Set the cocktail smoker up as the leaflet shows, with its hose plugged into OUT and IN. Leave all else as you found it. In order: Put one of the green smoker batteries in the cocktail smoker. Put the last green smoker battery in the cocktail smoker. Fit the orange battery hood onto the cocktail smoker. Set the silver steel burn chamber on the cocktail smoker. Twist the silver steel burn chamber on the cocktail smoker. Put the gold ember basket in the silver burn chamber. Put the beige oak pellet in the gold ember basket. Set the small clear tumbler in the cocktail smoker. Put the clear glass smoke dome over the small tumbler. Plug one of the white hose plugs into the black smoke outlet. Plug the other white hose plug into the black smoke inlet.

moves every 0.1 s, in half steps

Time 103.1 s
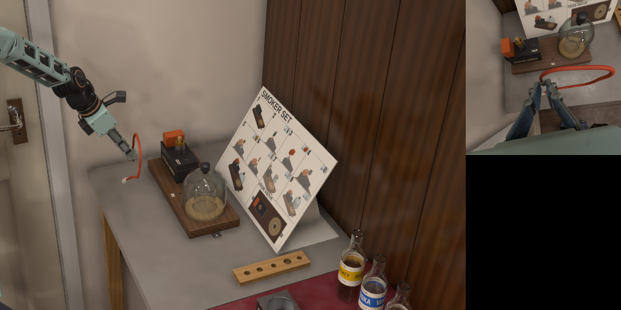C534 R437767648543587524548500412014e366649575

R527554544
R537544544
R546526539502500499500
R553514535
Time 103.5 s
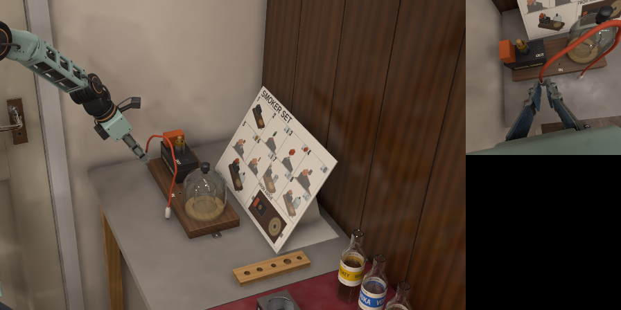C534 R446776658543587524548500412014e374655588

R559504533
R561500531
R558498529
R560498529
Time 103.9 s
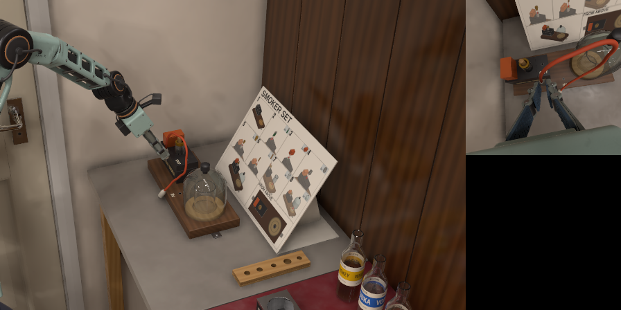C534 R459776664543587524548501412014e384661592

R557498526
R551498519
R548500516
R544504515499500498500
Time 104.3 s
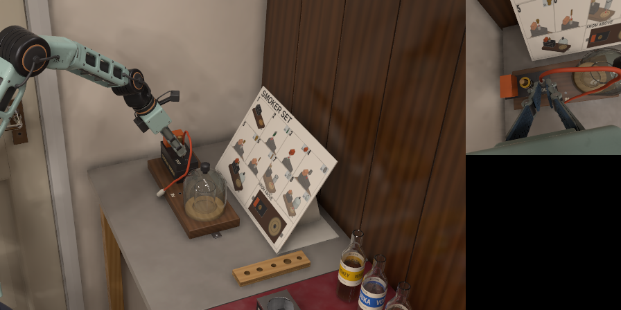C534 R471776668543587524548500412014e392666595

R525504510
hold
hold
hold
